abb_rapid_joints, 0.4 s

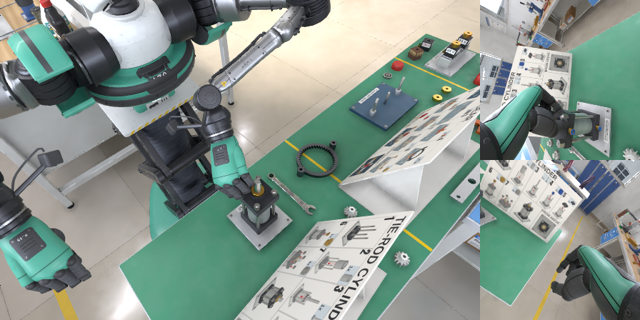R joints 92 102 -74 129 83 -64 25, 416 -366 213, -2 0 -100, 100 8 -2, 10, tips 15 29 124, 15 64 125, 6 44 74, -10 40 66, -21 39 60. L joints 112 25 -106 118 53 -69 54, 463 -28 151, 27 28 -92, -73 69 0, 0, tips 16 -35 124, 16 -56 125, 6 -44 72, -10 -40 64, -21 -39 58. Torso joints 237. Base. Camera 756 -223 733, -50 34 -80, 65 76 -8
T_ROB_R: MoveAbsJ [91.7,102.3,-74.1,129.1,82.8,-63.9,25.2], vmax, fine, tool0;
T_ROB_R: g_MoveTo 9.8;
T_ROB_R: Set_thumb [14.9,28.9,124.4];
T_ROB_R: Set_index [15.4,63.9,125.4];
T_ROB_R: Set_middle [6.5,43.5,74.0];
T_ROB_R: Set_ring [-9.9,40.5,66.2];
T_ROB_R: Set_little [-21.1,39.2,59.9];
T_ROB_L: MoveAbsJ [111.8,25.2,-105.7,118.4,52.6,-68.6,53.7], vmax, fine, tool0;
T_ROB_L: g_MoveTo 0.0;
T_ROB_L: Set_thumb [15.5,-34.8,124.5];
T_ROB_L: Set_index [16.0,-56.0,125.5];
T_ROB_L: Set_middle [6.3,-43.6,72.0];
T_ROB_L: Set_ring [-9.8,-40.5,64.1];
T_ROB_L: Set_little [-20.9,-39.5,58.1];
Set_torso [236.7];
Set_base [0.0,0.0,0.0];

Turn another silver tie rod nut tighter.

T_ROB_R: MoveAbsJ [92.1,102.2,-73.8,128.6,83.7,-64.2,24.8], vmax, fine, tool0;
T_ROB_R: Set_thumb [14.8,29.2,124.3];
T_ROB_R: Set_index [15.3,63.9,125.3];
T_ROB_R: Set_middle [6.4,43.5,74.1];
T_ROB_R: Set_ring [-10.0,40.4,65.5];
T_ROB_R: Set_little [-20.8,39.2,60.0];
T_ROB_L: MoveAbsJ [113.0,26.6,-106.5,118.9,53.7,-64.5,49.9], vmax, fine, tool0;
T_ROB_L: g_MoveTo 0.5;
T_ROB_L: Set_thumb [22.9,-84.1,91.7];
T_ROB_L: Set_index [28.0,-10.0,89.5];
T_ROB_L: Set_middle [6.3,-43.6,67.7];
T_ROB_L: Set_ring [-9.8,-40.5,61.1];
T_ROB_L: Set_little [-19.9,-40.1,54.7];
Set_torso [233.4];
